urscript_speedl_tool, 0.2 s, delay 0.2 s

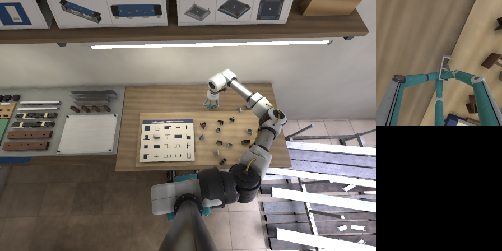R 155 1063 560, 0 100 1, -11 1 -99, 2, tips 0 -6 199, 7 4 199, -6 3 199. Base. Camera 1975, 0 93 36, 100 0 0

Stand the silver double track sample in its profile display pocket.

speedl(in_tool([-0.157, 0.148, -0.010, -0.02, 0.04, -1.36]), a=5)
rq_move(255)
set_thumb([0.000, 0.000, 0.000])
set_index([0.000, 0.000, 0.000])
set_middle([0.000, 0.000, 0.000])
set_base([0.000, 0.000, 0.00])
